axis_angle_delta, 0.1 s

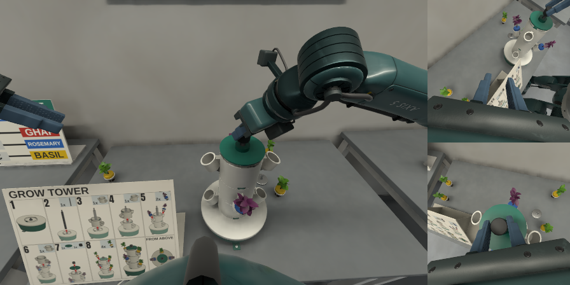R 414 -87 392, 49 29 -82, 50 -87 -1, 31. L 397 290 444, 30 -60 -74, -89 -46 1, 30. Base. Camera 113 -4 625, 75 -4 -66, -5 -100 0

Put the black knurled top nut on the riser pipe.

right position: 0.1 -0.1 -0.3; rotation: 1.00 -0.08 -0.02 0.5; gripper: 0.0
left position: 0.0 0.0 0.0
base: 0.0 0.0 0.0
